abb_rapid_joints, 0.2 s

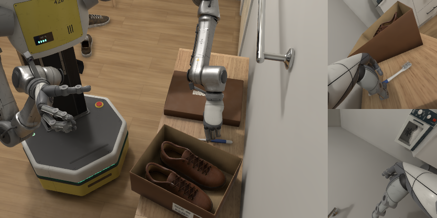R joints 28 9 -21 134 -19 -64 120, 616 -110 443, 68 71 17, 71 -70 3, 104, tips 9 -10 133, 25 112 135, 7 113 135, -11 113 131. L joints 62 72 -92 102 55 -20 25, 665 341 32, 9 6 -99, -77 64 -3, 13, tips 16 -30 122, 18 -71 124, 7 -47 80, -11 -43 71. Torso joints 580. Camera 1245 -277 1126, -54 38 -75, 56 83 2
T_ROB_R: MoveAbsJ [28.3,8.9,-21.0,134.3,-19.2,-64.0,120.3], vmax, fine, tool0;
T_ROB_R: g_MoveTo 103.7;
T_ROB_R: Set_thumb [8.8,-9.9,133.1];
T_ROB_R: Set_index [24.9,112.2,134.9];
T_ROB_R: Set_middle [6.5,112.7,135.4];
T_ROB_R: Set_ring [-11.4,113.1,131.4];
T_ROB_L: MoveAbsJ [62.1,72.3,-91.8,102.4,55.4,-20.4,25.4], vmax, fine, tool0;
T_ROB_L: g_MoveTo 12.5;
T_ROB_L: Set_thumb [16.3,-30.2,122.3];
T_ROB_L: Set_index [18.0,-71.0,123.7];
T_ROB_L: Set_middle [6.8,-46.8,80.5];
T_ROB_L: Set_ring [-11.2,-43.5,70.9];
Set_torso [580.1];

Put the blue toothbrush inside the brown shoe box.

T_ROB_R: MoveAbsJ [28.3,8.9,-21.0,134.3,-19.2,-64.1,120.3], vmax, fine, tool0;
T_ROB_L: MoveAbsJ [64.8,70.8,-95.6,98.3,62.4,-17.2,18.2], vmax, fine, tool0;
T_ROB_L: g_MoveTo 12.6;
T_ROB_L: Set_thumb [16.3,-30.6,122.7];
T_ROB_L: Set_index [17.7,-70.2,124.0];
T_ROB_L: Set_middle [6.7,-46.8,80.9];
T_ROB_L: Set_ring [-11.1,-43.5,70.8];
